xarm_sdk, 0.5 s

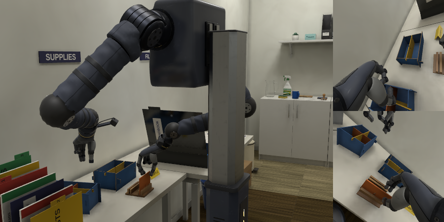R 301 -133 84, 6 3 -100, 98 17 7, 22, tips 15 28 124, 24 66 126, 6 65 126, -10 40 66, -21 39 60. L 441 72 168, 0 0 -100, -81 59 0, 34, tips 17 -22 107, 20 -35 72, 4 -106 125, -8 -99 124, -21 -39 60. Base. Camera -498 1073 577, 49 -86 -15, -87 -50 -1
right.set_servo_cartesian([301.5, -132.8, 83.6, 176.1, -0.9, 99.9])
right.set_gripper_position(192)
right.move_thumb(14.8, 28.3, 124.3)
right.move_index(24.1, 65.5, 125.6)
right.move_middle(5.9, 64.6, 125.8)
right.move_ring(-9.6, 40.4, 66.3)
right.move_little(-21.0, 38.7, 59.8)
left.set_servo_cartesian([440.7, 72.3, 168.0, -180.0, -0.1, -125.9])
left.set_gripper_position(300)
left.move_thumb(16.6, -21.8, 106.8)
left.move_index(19.9, -35.0, 71.7)
left.move_middle(3.6, -106.4, 125.2)
left.move_ring(-8.0, -99.3, 123.5)
left.move_little(-21.0, -39.1, 59.7)
base.move(0.0, 0.0, 0.0)

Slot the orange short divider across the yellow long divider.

right.set_servo_cartesian([300.9, -132.7, 70.4, 176.1, -0.9, 100.4])
right.set_gripper_position(33)
right.move_thumb(14.9, 36.0, 124.4)
right.move_index(24.2, 54.0, 125.7)
right.move_middle(5.9, 52.9, 125.9)
right.move_little(-20.7, 38.7, 59.8)
left.set_servo_cartesian([440.6, 72.2, 168.0, -180.0, -0.1, -125.9])
left.set_gripper_position(298)
left.move_thumb(16.5, -22.4, 106.1)
left.move_index(19.9, -35.0, 71.8)
left.move_middle(3.5, -106.6, 125.1)
left.move_ring(-7.8, -100.1, 123.1)
left.move_little(-21.0, -39.1, 59.9)
base.move(0.2, 0.0, 0.0)
